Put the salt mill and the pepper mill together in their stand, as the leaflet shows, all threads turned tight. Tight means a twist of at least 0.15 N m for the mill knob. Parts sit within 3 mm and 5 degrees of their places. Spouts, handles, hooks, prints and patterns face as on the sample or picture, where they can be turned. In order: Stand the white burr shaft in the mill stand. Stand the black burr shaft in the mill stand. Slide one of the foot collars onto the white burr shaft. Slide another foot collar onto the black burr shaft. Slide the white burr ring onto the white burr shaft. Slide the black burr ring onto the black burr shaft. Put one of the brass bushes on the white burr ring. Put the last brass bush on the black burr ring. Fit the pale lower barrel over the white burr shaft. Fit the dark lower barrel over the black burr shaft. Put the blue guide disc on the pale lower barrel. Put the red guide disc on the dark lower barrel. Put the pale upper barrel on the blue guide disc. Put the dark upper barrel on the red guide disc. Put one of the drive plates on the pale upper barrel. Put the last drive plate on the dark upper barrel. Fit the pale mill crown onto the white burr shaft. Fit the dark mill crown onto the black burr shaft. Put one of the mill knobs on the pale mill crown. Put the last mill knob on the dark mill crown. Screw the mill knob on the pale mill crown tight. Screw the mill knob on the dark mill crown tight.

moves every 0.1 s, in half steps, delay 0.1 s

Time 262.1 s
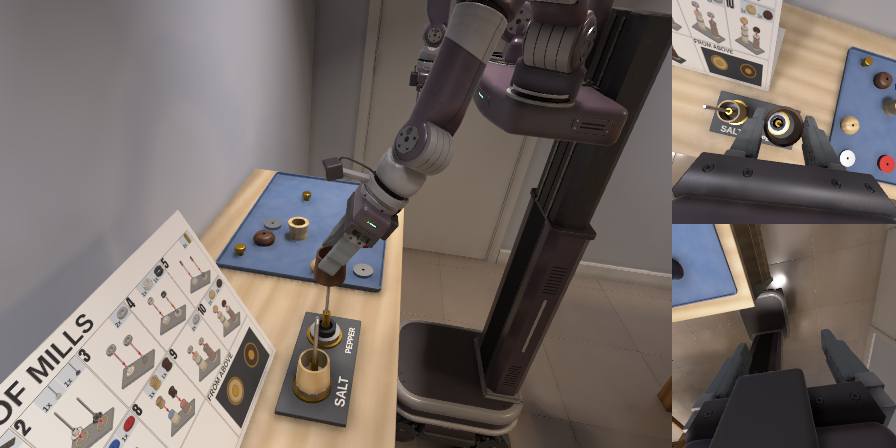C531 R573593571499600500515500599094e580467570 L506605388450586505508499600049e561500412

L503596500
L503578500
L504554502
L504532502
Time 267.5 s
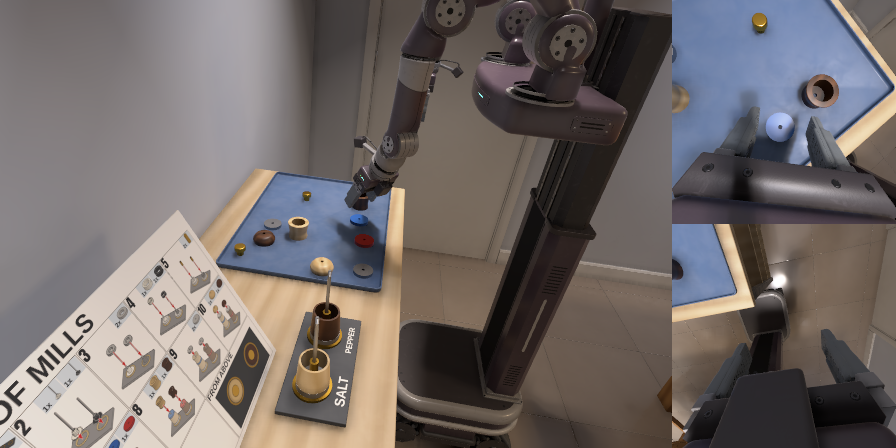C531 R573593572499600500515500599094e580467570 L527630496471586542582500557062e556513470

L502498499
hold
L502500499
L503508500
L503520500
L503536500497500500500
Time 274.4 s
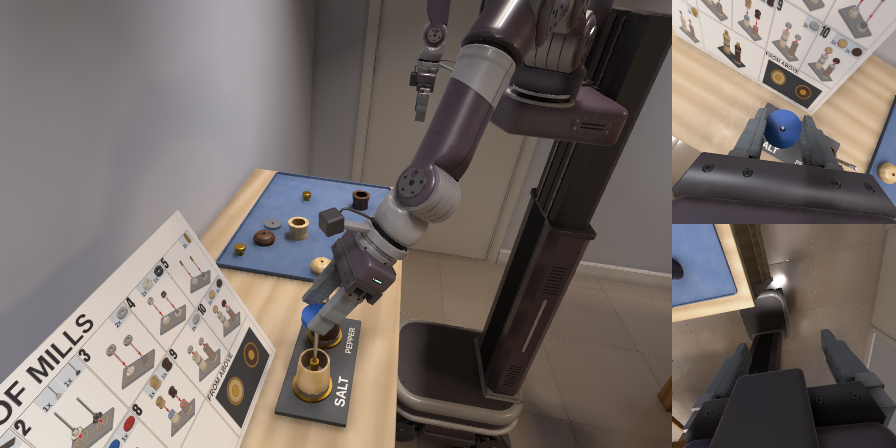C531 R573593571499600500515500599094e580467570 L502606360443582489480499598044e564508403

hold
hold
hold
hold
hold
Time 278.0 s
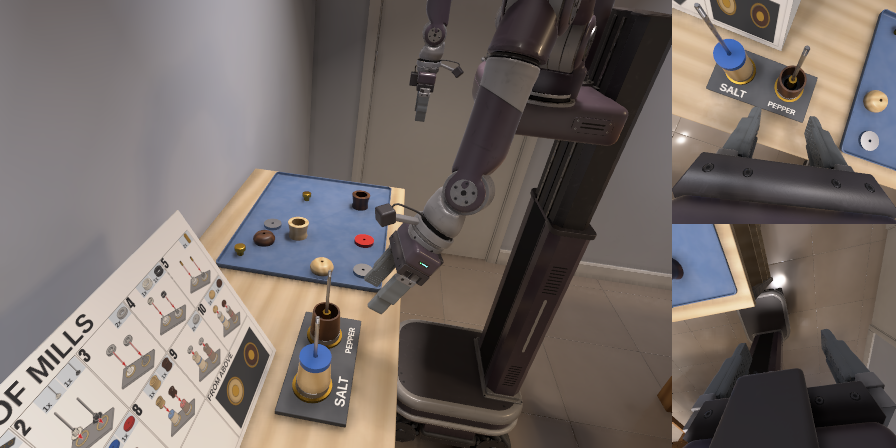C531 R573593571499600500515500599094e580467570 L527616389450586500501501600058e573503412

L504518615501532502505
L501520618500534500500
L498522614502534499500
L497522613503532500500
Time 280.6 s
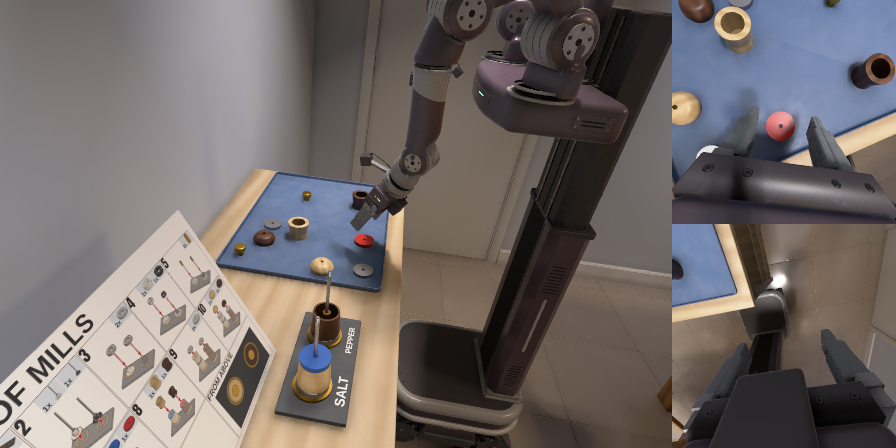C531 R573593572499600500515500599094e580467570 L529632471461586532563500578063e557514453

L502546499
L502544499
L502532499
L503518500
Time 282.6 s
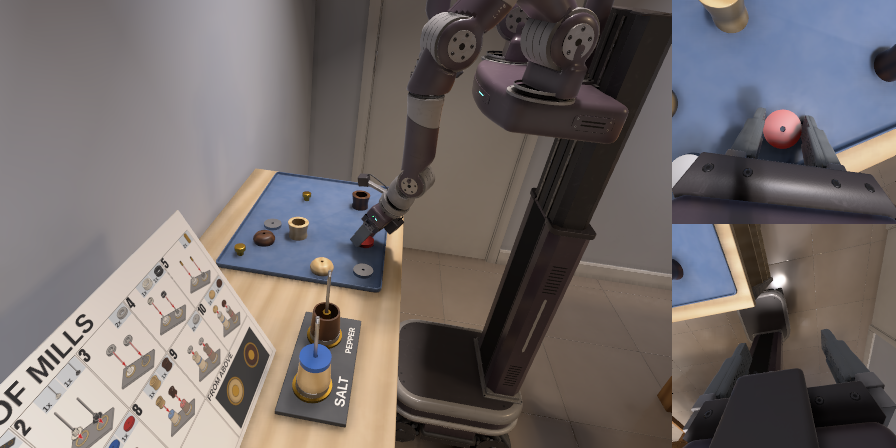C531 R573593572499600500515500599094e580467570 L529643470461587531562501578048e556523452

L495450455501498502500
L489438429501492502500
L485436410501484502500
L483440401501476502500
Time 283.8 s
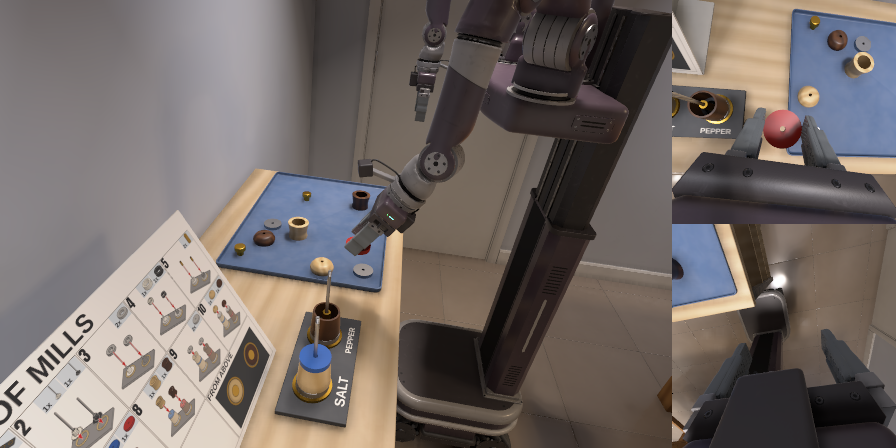C531 R573593571499600500515500599094e579467570 L518610413445583512521500598048e567496421

L483458401500480503500
L487462416498488501500
L490470438498494501500
L495480462
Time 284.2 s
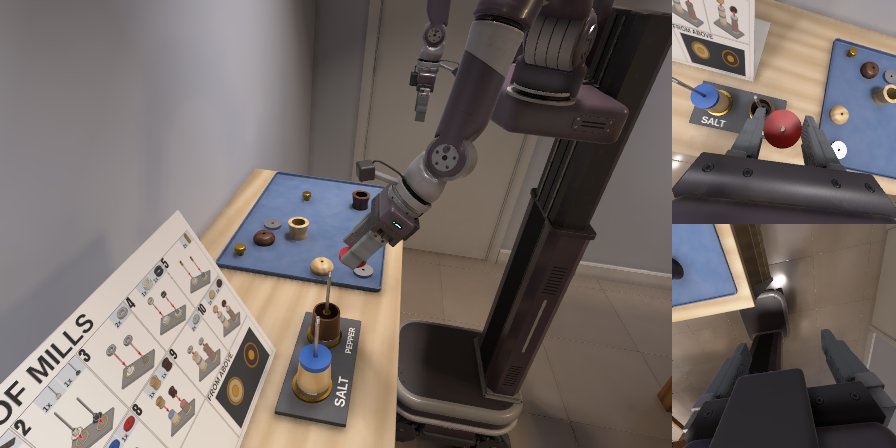C531 R573593571499600500515500599094e579467570 L515603395443582505509500600048e568493415

L498490484
hold
L501496502498498501500
hold
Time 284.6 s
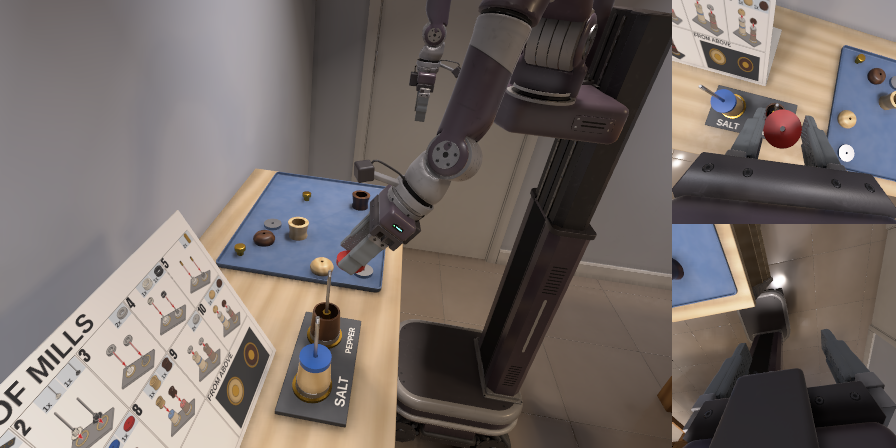C531 R573593571499600500515500599094e580467570 L514600390442582504508500600048e569493413

L504498502500500500500
hold
hold
hold
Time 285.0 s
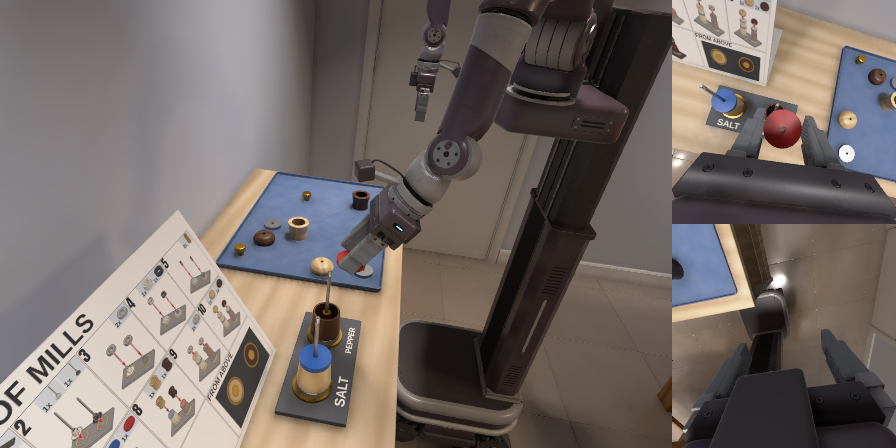C531 R573593571499600500515500599094e580467570 L514600390442582504507500600048e569493413

hold
L501496504
hold
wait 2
L486498498
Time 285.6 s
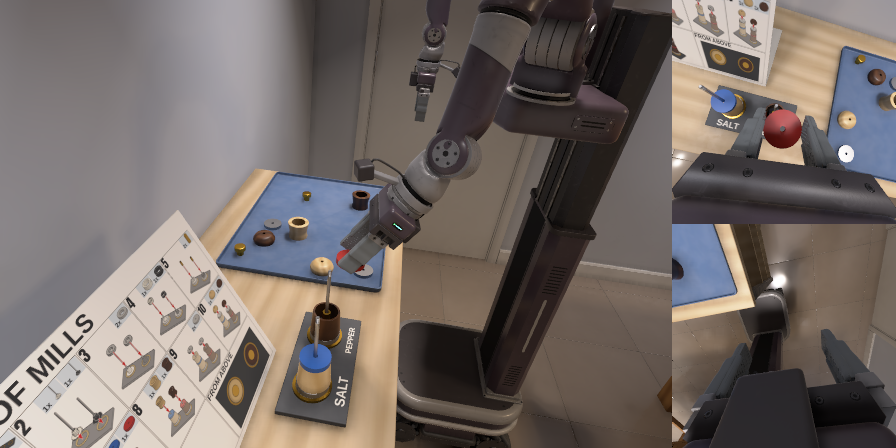C531 R573593571499600500515500599094e580467570 L513600390442582504507500600048e569492413

L470500492
L463502490
L469504490
L484508494
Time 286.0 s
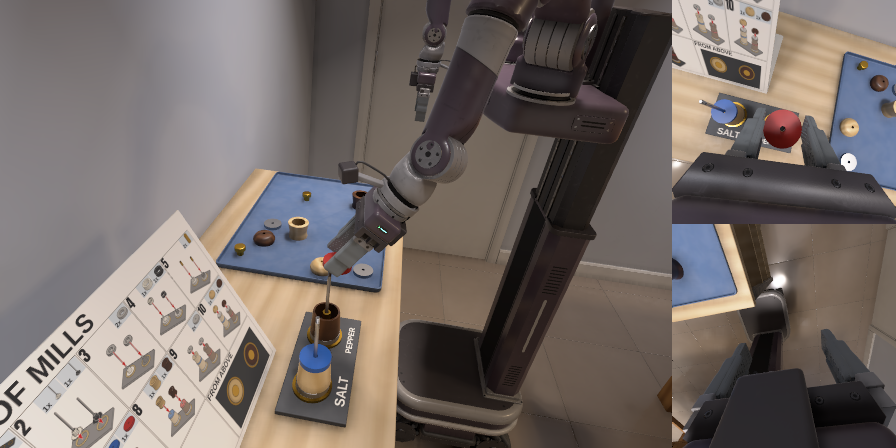C531 R573593571499600500515500599094e580467570 L506601388443582504507500600048e564495413

L496510501
L504512502
L506516501
L504514502
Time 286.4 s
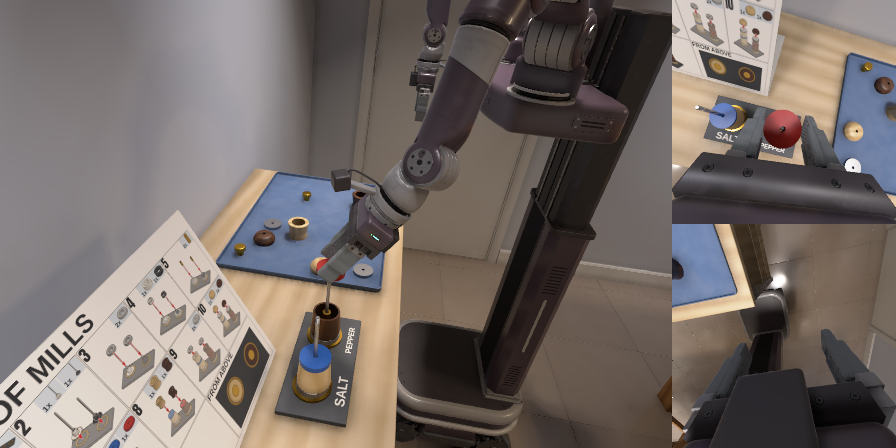C531 R573593571499600500515500599094e580467570 L506605388442582504507500600048e564499412

L504508502
hold
hold
hold
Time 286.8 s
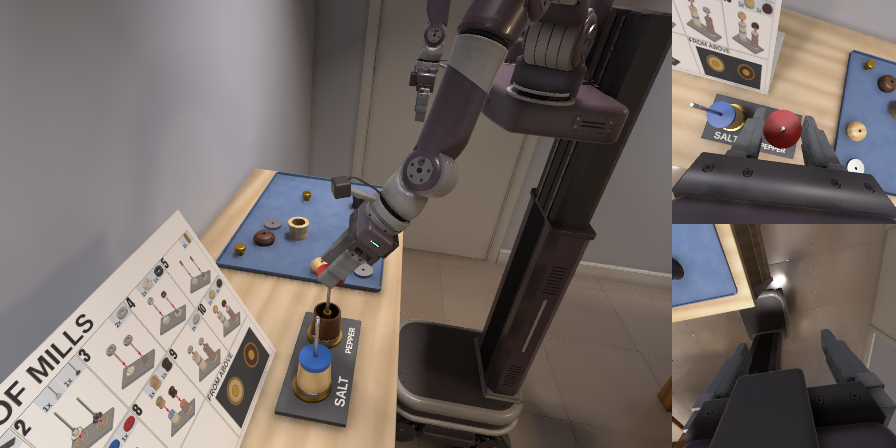C531 R573593571499600500515500599094e580467570 L506606388442582504507500600048e564500412

hold
L500506503500500493500
L498516501500500486500
L498524501499500488500
L501534502498500494500
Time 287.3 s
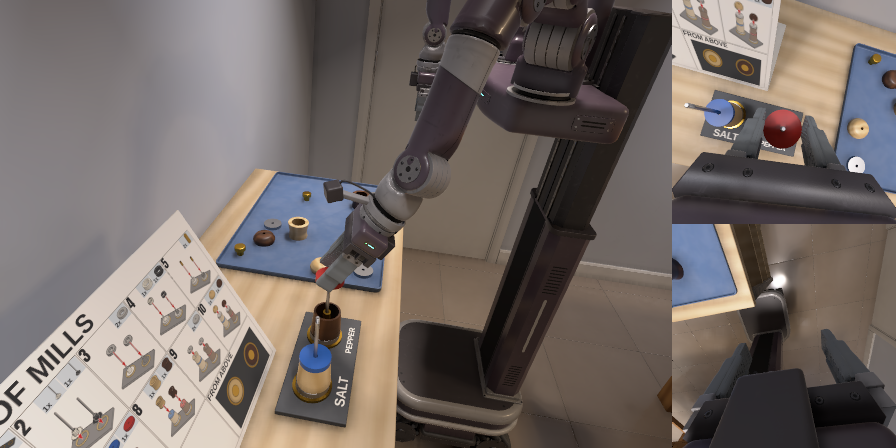C531 R573593571499600500515500599094e580467570 L505610388448586504507500600048e561501411

L501550502
L502558503
L504552502
L503538500
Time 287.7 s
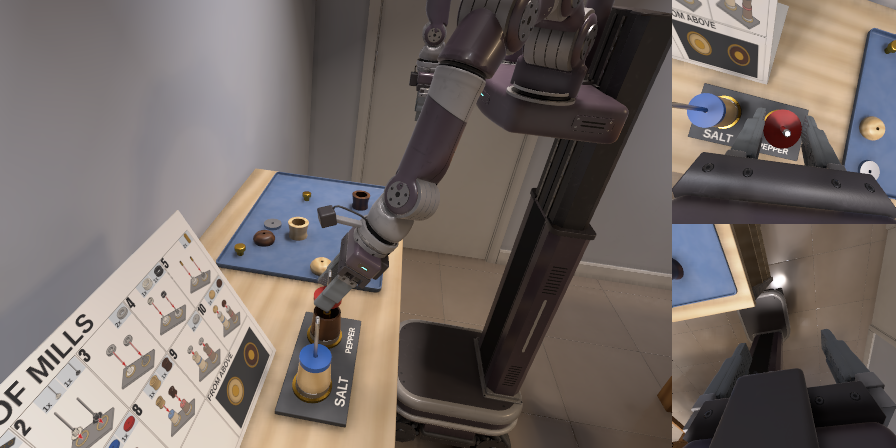C531 R573593571499600500515500599094e580467570 L505622388449586504507500600048e559512410

L504524502
L502512503
hold
hold
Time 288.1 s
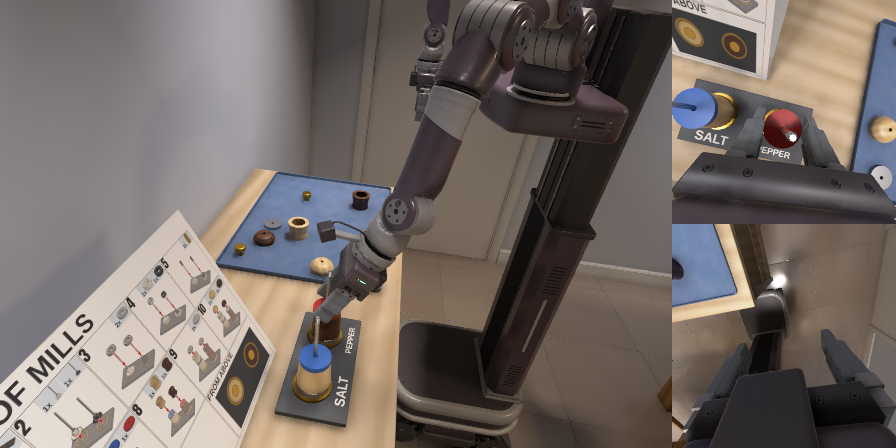C531 R573593571499600500515500599094e580467570 L505626388449586503507500600048e559516410

L503498500
hold
hold
L501498502500500500511
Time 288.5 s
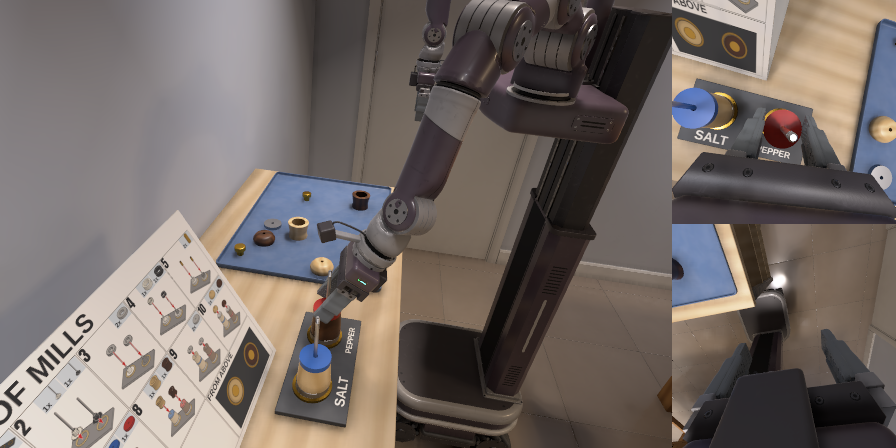C531 R573593571499600500515500599094e580467570 L505626388449586504507500600048e559516410

hold
L504496502
L518492502
L534486503
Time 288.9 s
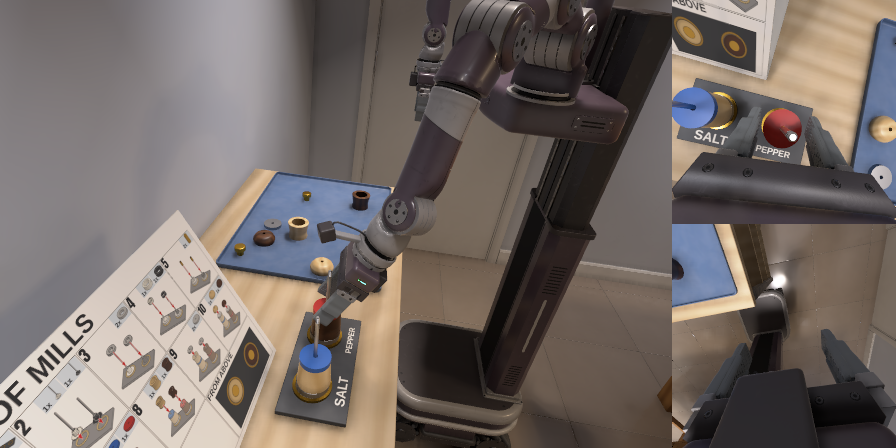C531 R573593571499600500515500599094e580467570 L506626388449586504507500600059e559516410

L557478511
L575472523
L567476548502504499500
L541486574502508499500
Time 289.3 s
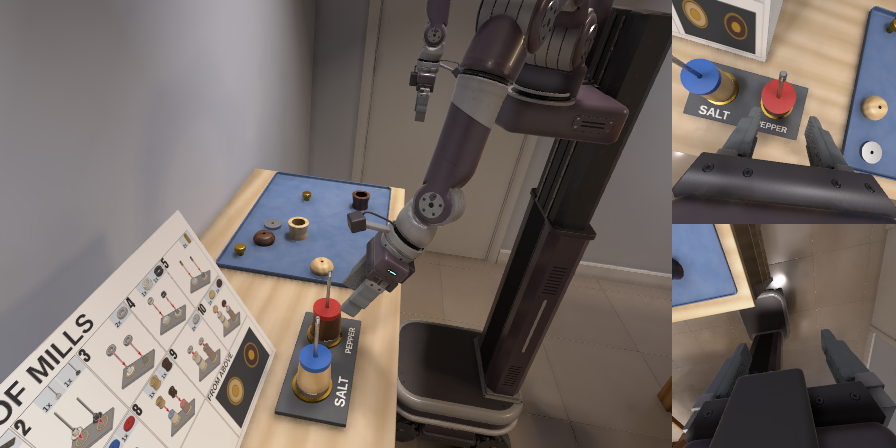C531 R573593571499600500515500599094e580467570 L520621393449586504508500600059e567507412

L507500593499516498500
L484508605499522498500
L470510605502524499500
L463512603503526500500
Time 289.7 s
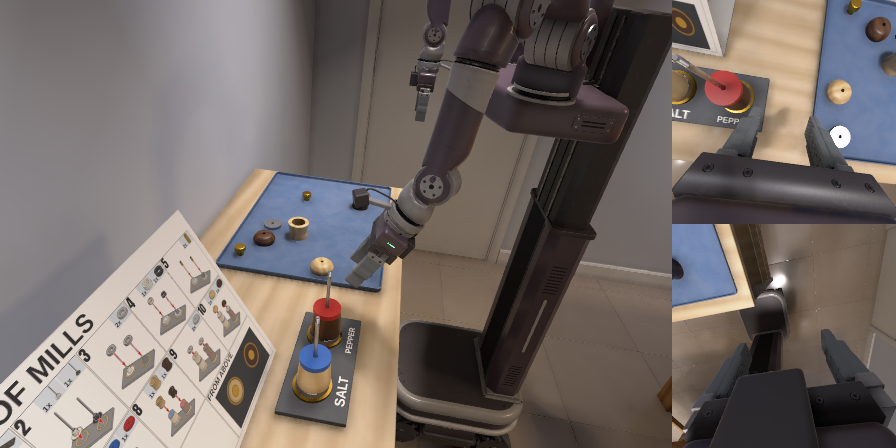C531 R573593571499600500515500599094e580467570 L517622414451587511522501598059e563507422

L458512599501526502500
L455512599500528500506
L454512597500526500500
L452512598501526502500
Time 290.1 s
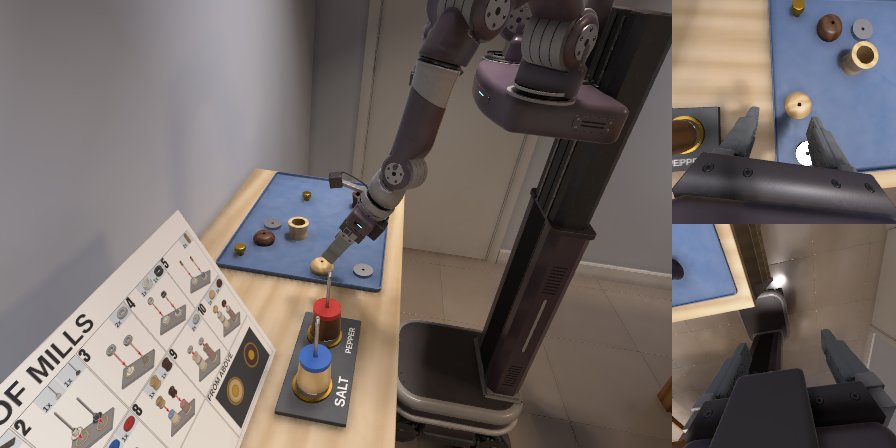C531 R573593571499600500515500599094e580467570 L509625432454587519539501592065e557509431

L453512595501526502500
L453510595501526502500
L452510598501526502500
L453510595501522502500
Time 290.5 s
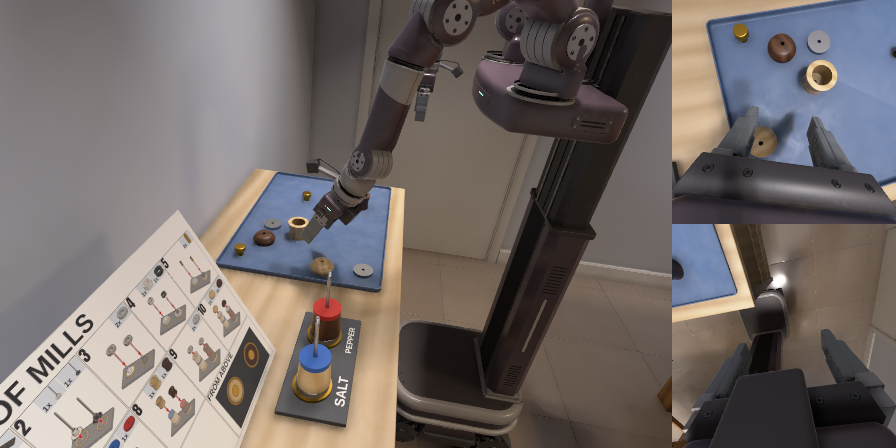C531 R573593571499600500515500599094e580467570 L497628456459586528557501582065e546514446

L457508587500516500500
L461506577
L472504554
L484500533
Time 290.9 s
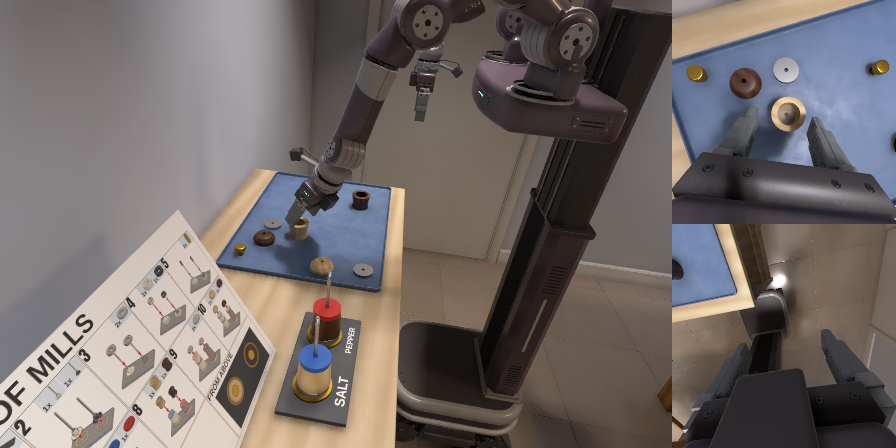C531 R572593572499600500515500599094e580467570 L489630472461587531563500578065e541517456

L493498515501500502500
hold
L502498499
hold
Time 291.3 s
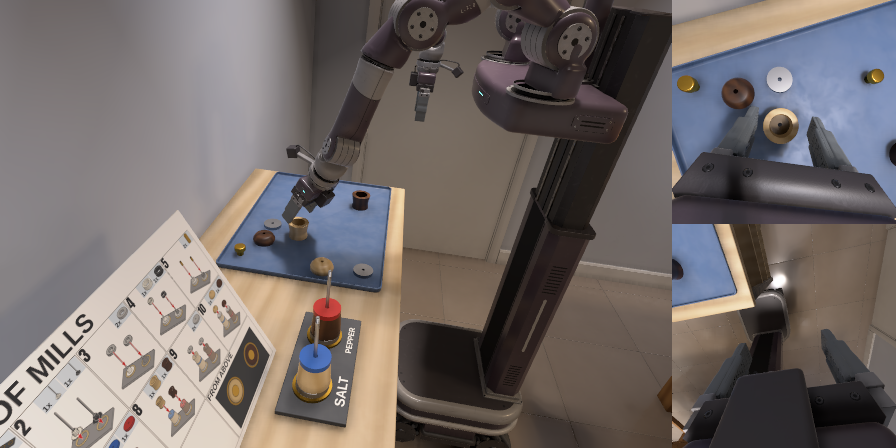C531 R573593571499600500515500599094e580467570 L488630474461586531563500578065e540518458

hold
hold
L502498499
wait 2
L502500499
hold
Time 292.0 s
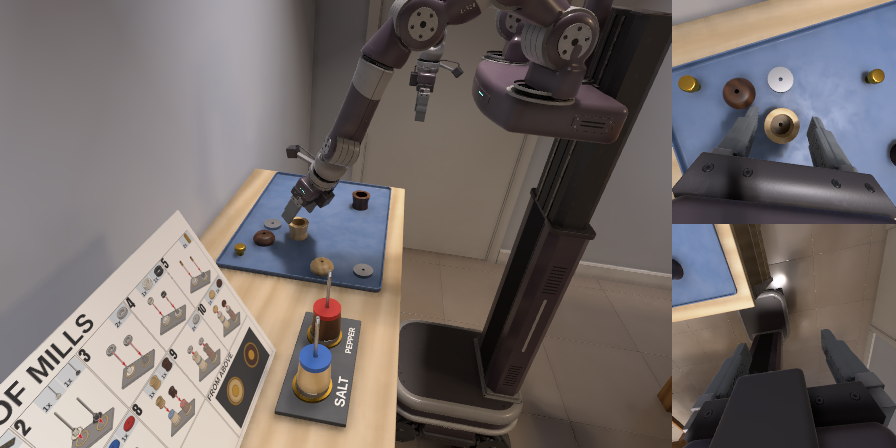C531 R573593572499600500515500599094e580467570 L488630473461586532563500578065e540518457

hold
L503508500
L503520500
L502530499
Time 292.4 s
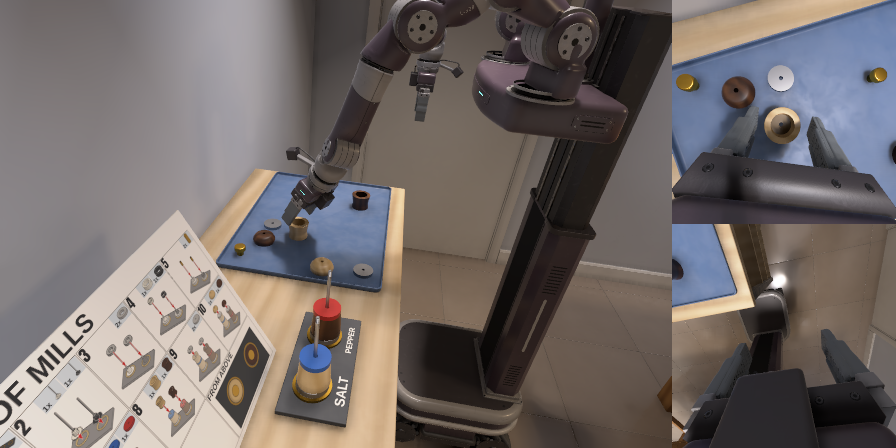C531 R573593572499600500515500599094e580467570 L488633473461586532563500578065e540520457

L502530499
L502522499
L503510500
hold
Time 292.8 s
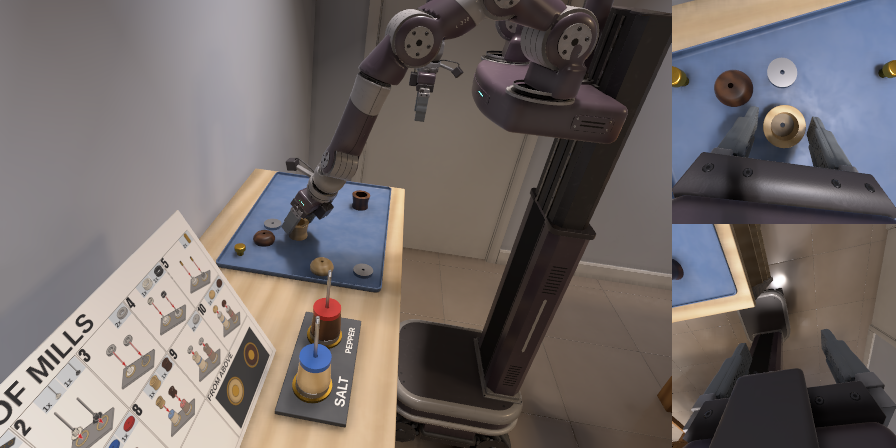C531 R573593571499600500515500599094e580467570 L488638473461586532563500578065e540525457

hold
hold
L503500500500500500460
L503500500502500499460
L502500499500500500460
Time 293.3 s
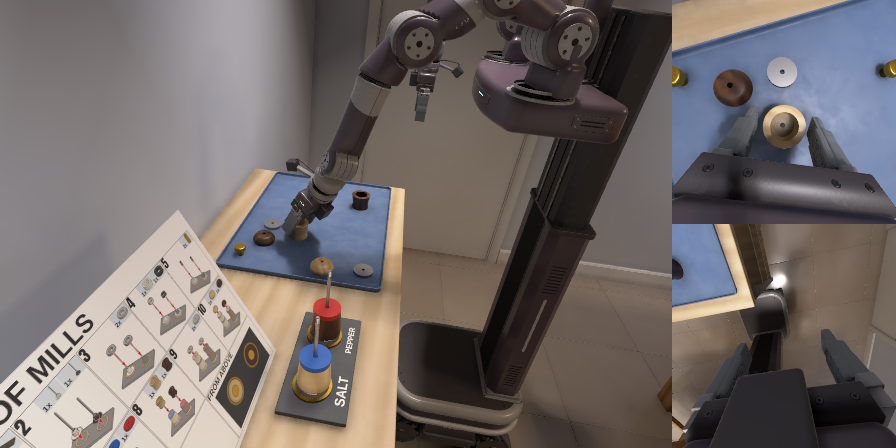C531 R573593572499600500515500599094e580467570 L488638473461586532563500578065e540525457

L502498499
hold
hold
L503498500500500500460
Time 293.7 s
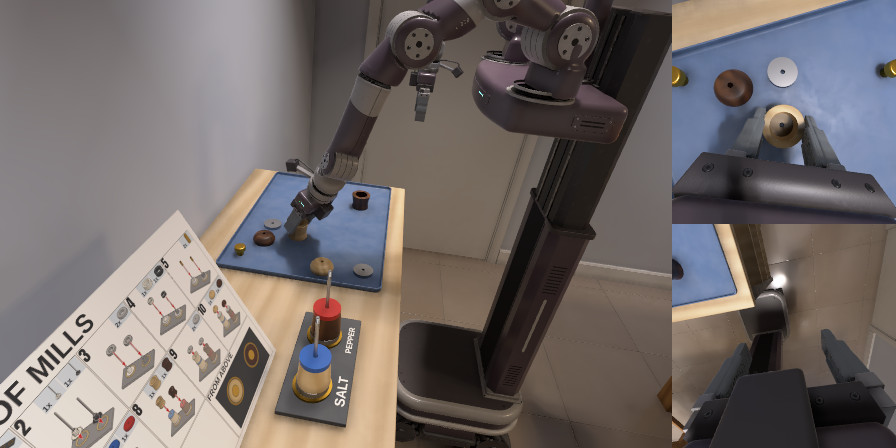C531 R573593572499600500515500599094e580467570 L488638473461586532563500578047e540525457

L503498500501500502490
L503498500501500502490
L501498502500500500490
hold
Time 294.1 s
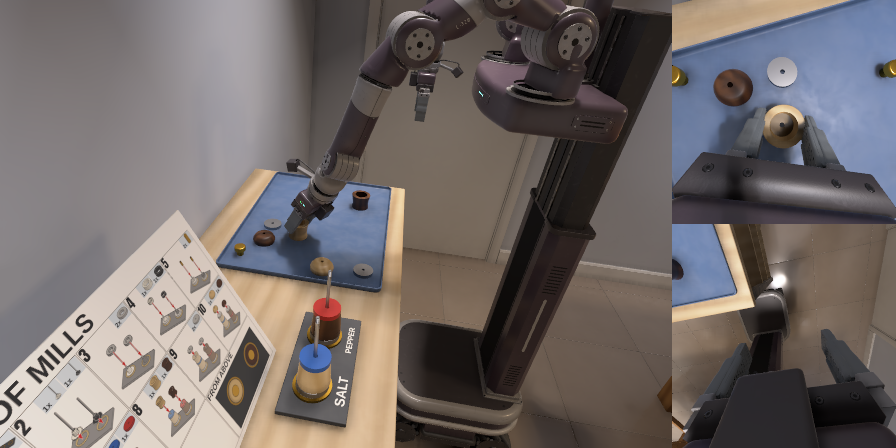C531 R573593571499600500515500599094e580467570 L488638473460586532563500578047e540525457

hold
hold
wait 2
L504484492
L506466484
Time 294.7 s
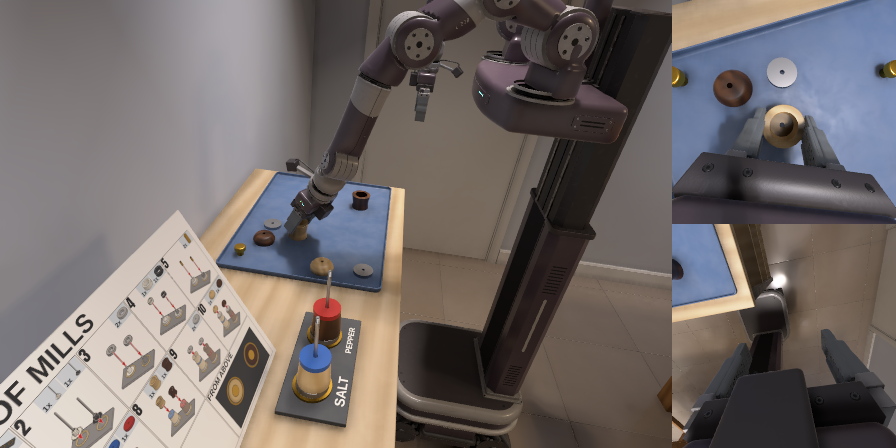C531 R573593572499600500515500599094e580467570 L488638473461586532563500578047e540524457

L509442464
L512424445500496500500
L517422431500488497500
L517424424499480496500
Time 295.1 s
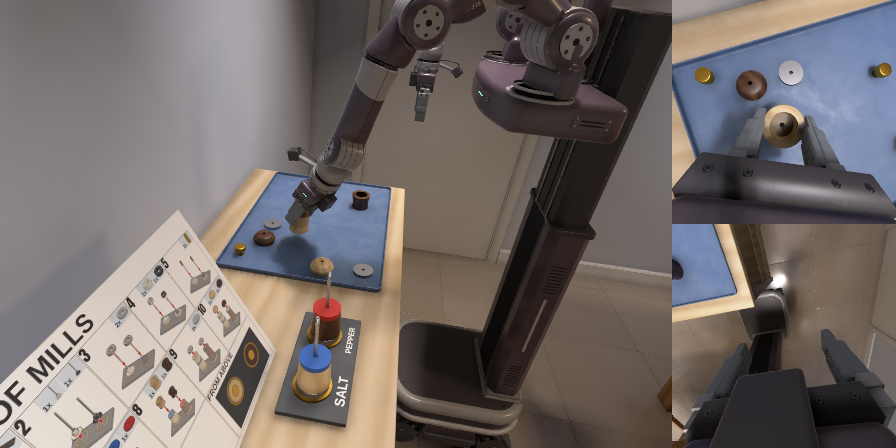C531 R573593572499600500515500599094e580467570 L490625464459586531561500579047e543510450

L516428415498474497500
L516432410498472497500
L520438407498470497500
L522442403498470497500
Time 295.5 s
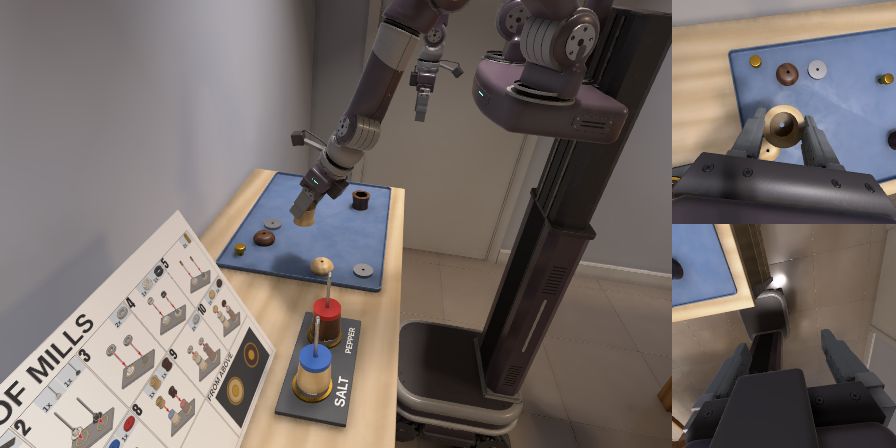C531 R573593571499600500515500599094e580467570 L493610446456587522545500589047e548496441

L521446399498470497500
L520452397499470496500
L520458394499470496500
L522464393498470497500
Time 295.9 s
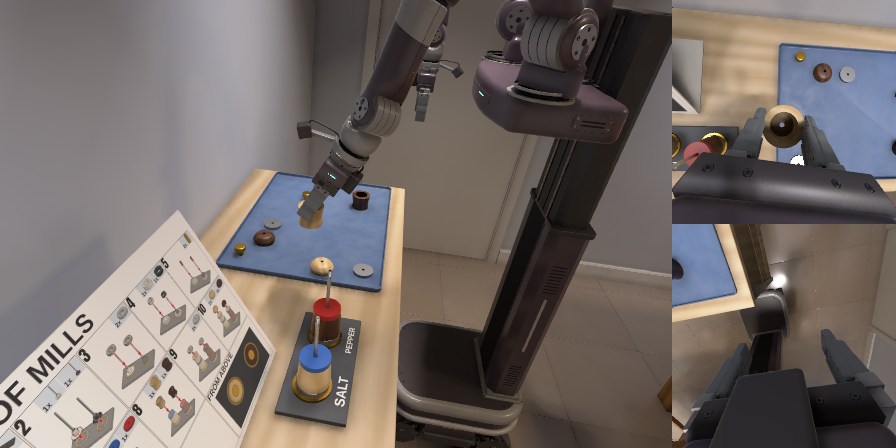C531 R573593571499600500515500599094e580467570 L497599424455588512524499597047e553487431

L522470390498470497500
L522476390498470497500
L524482389500470497500
L526488388500470497500
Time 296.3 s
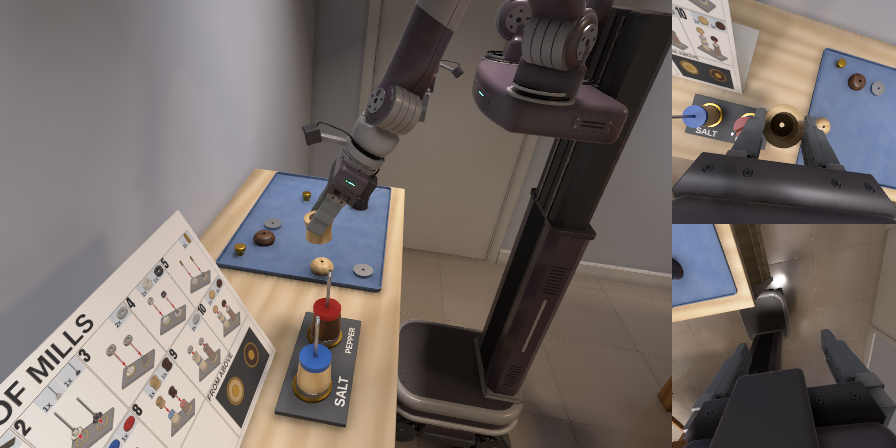C531 R573593571499600500515500599094e580467570 L501594400455590502502499600047e558484421

L524496389498472497500
L522502390498474497500
L522506400499482498500
L520508412
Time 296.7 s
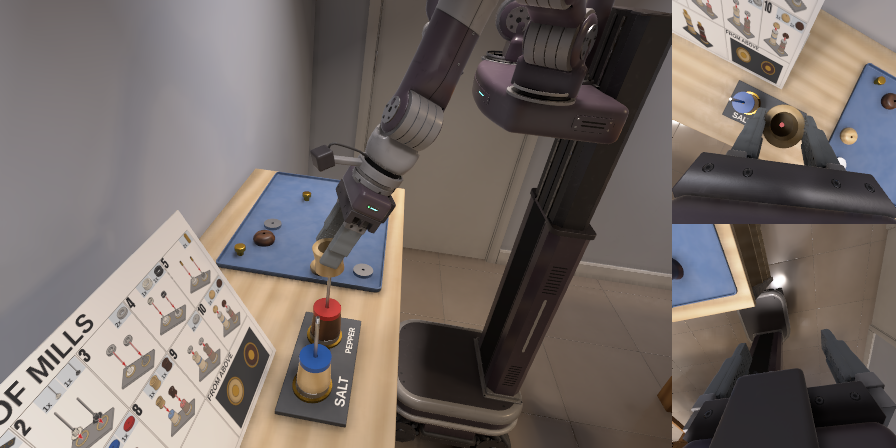C531 R573593571499600500515500599094e579467570 L506594376458591494483499599047e561488410

L515508438
L510506463
L506500484
L502496496498498501500
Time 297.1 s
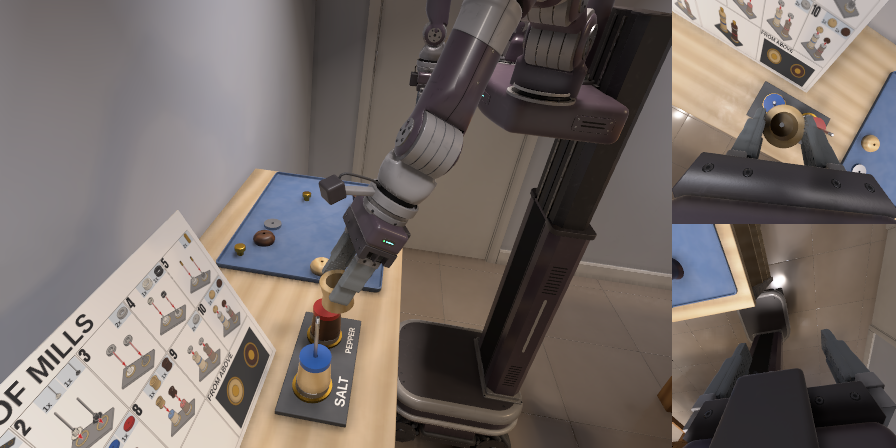C531 R573593571499600500515500599094e579467570 L509596364458591493481499598047e563493405

hold
L502498503
hold
L500498500
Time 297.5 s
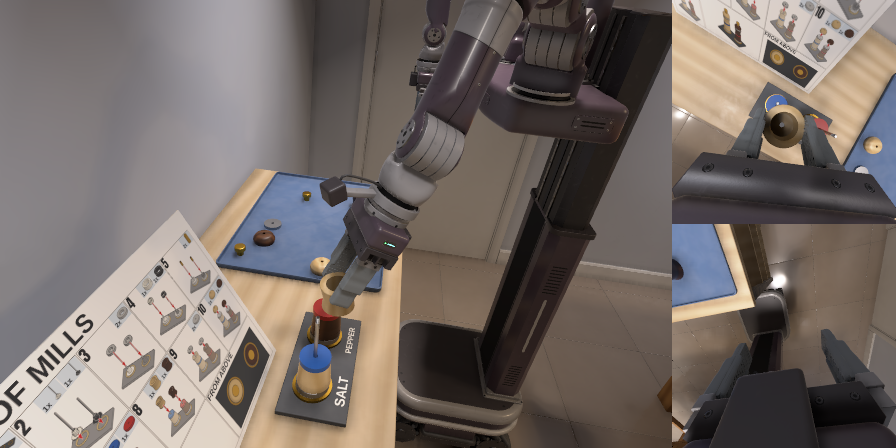C531 R573593571499600500515500599094e580467570 L509596364458590492480500598047e563493406

L487498492
L474498484
L470502482
L475504486
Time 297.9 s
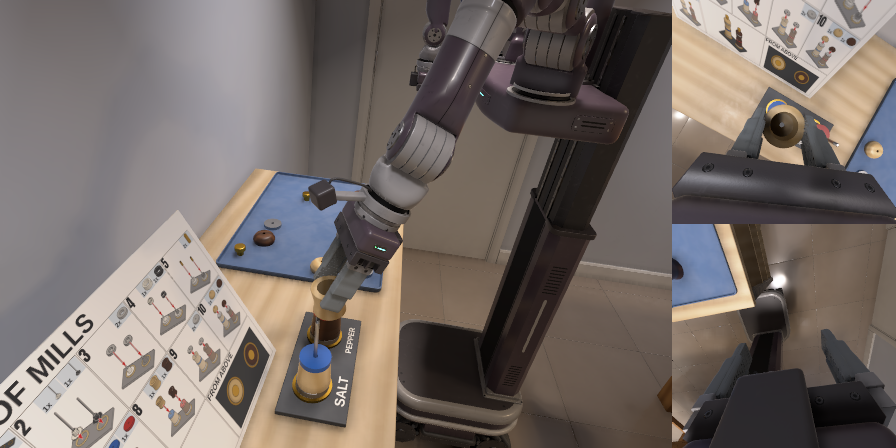C531 R573593571499600500515500599094e580467570 L504596361458591492481499598047e561497405

L486508490
L496510498
L500512500
L498516501
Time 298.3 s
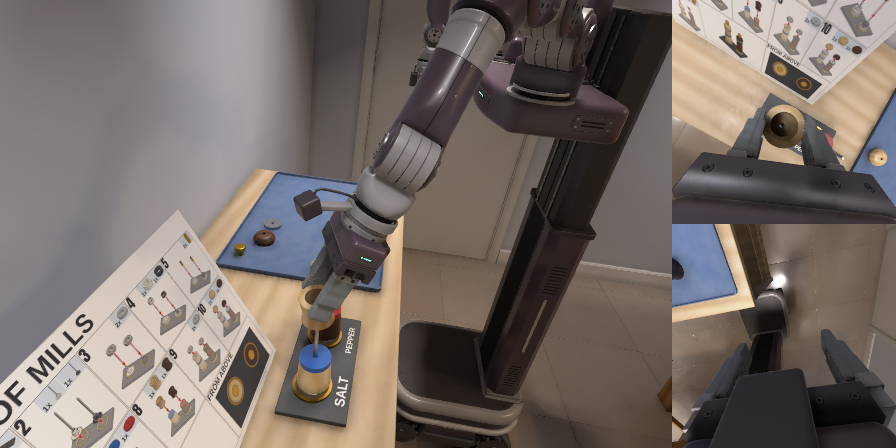C531 R573593571499600500515500599094e580467570 L502599360458591492481499598047e560502404

L498514501
L501508502
L503502500
hold
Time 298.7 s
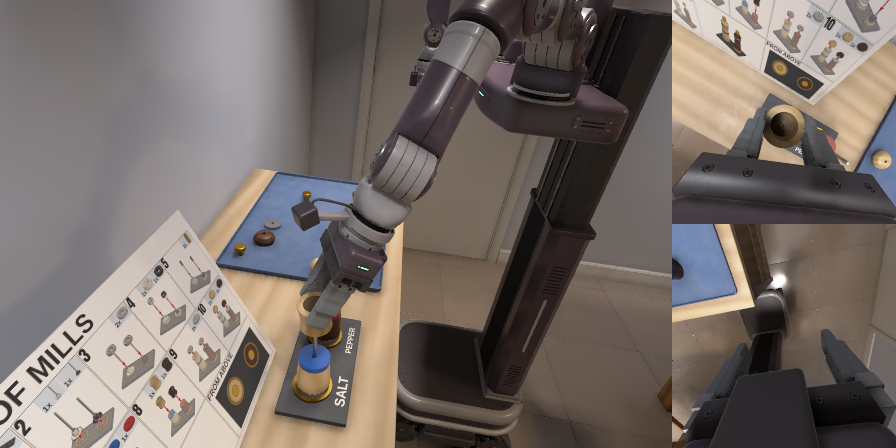C531 R573593571499600500515500599094e580467570 L501602360458591492481499598047e560504404

hold
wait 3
L502496503
hold
L502496503
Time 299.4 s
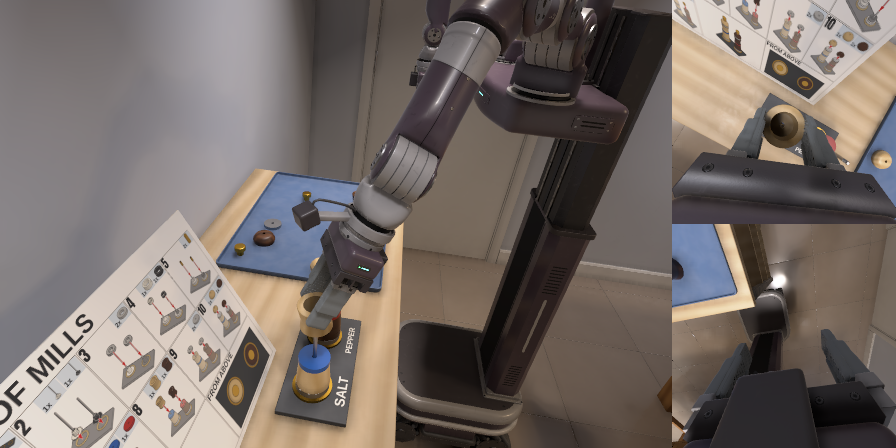C531 R573593571499600500515500599094e580467570 L501602360458591492481500598047e560504404

hold
hold
L505504504499502508500
L508514504496500515500
L510534503497500512500
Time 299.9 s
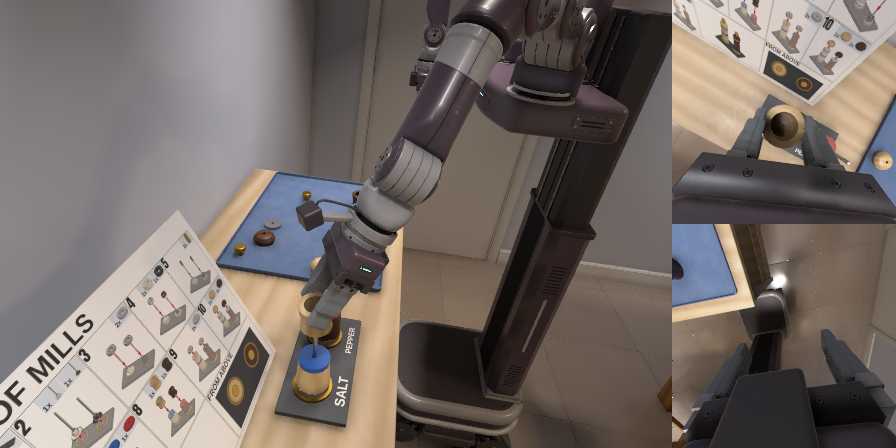C531 R573593571499600500515500599094e580467570 L502603360453588491481500598047e561504403

L506548501497500507500
L503556500
L503556500
L503540500
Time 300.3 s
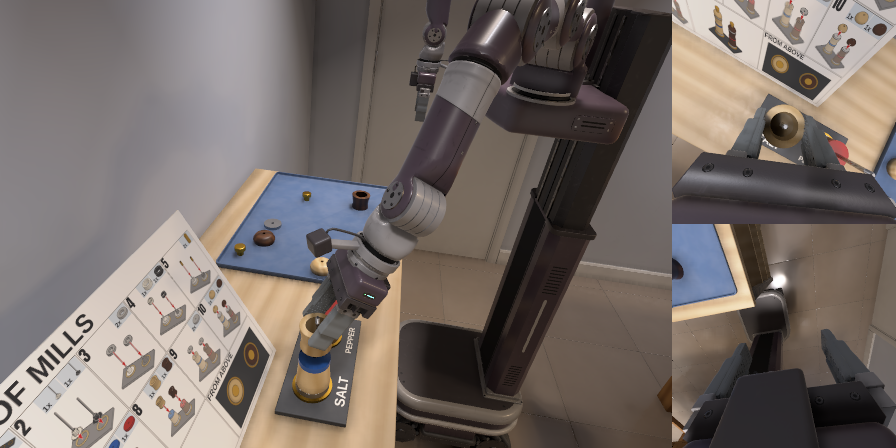C531 R573593571499600500515500599094e580467570 L502615360451587491481500598047e561514402

L504520502
L502506503
hold
hold
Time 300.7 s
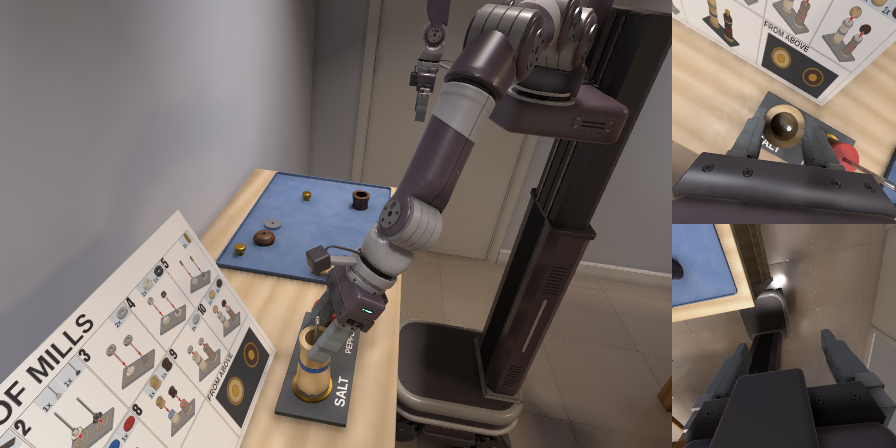C531 R573593571499600500515500599094e580467570 L502618360451586490481500598047e561517402

hold
L503498500501500502513
hold
hold
hold
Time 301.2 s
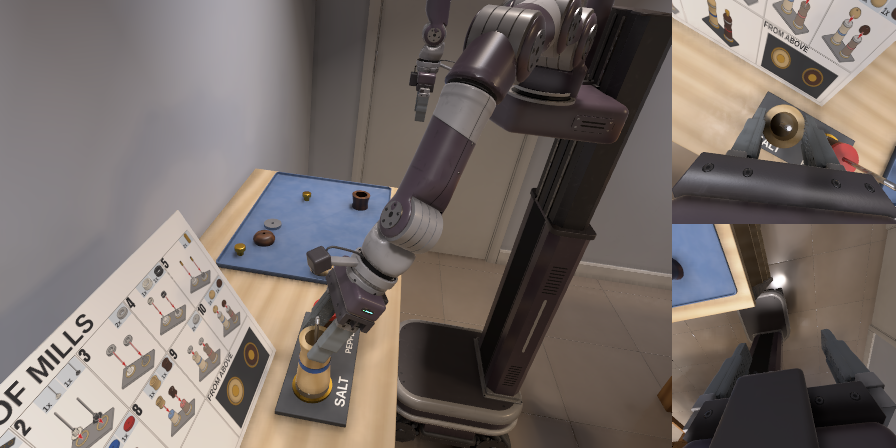C531 R573593571499600500515500599094e580467570 L502618360450586491481500598047e561517402

L502498503
hold
L504494502
L512484503
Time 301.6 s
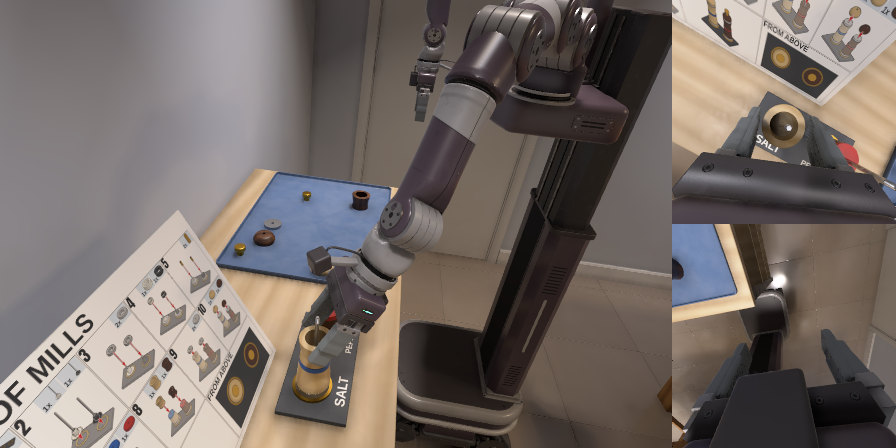C531 R573593571499600500515500599094e580467570 L502619360450586491481500598060e561517402

L523470508
L539452524
L555440542
L559446566502504499500
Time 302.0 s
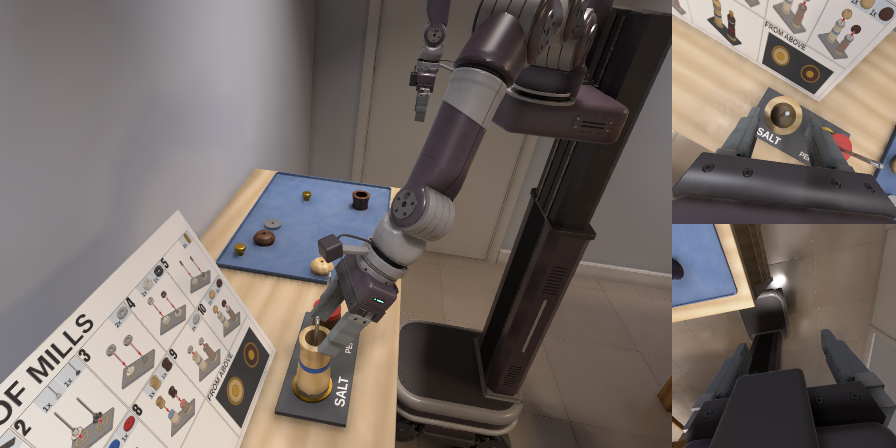C531 R573593571499600500515500599094e580467570 L507613362450586490481500598060e563509402

L559462586502510499500
L547482599502520499500
L538498608502528499500
L530512611502532499500
